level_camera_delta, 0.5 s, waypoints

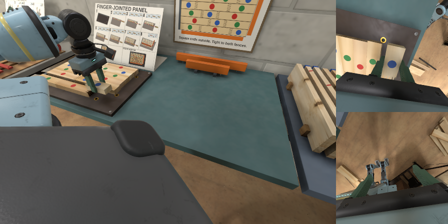R 307 84 -248, 0 100 0, 54 0 -84, 110. L -269 318 478, 0 100 0, -38 0 -92, 39. Base. Head 57 44. Camera 1242, 0 69 72, 100 0 0

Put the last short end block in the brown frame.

R500500500 L494540502500501500493
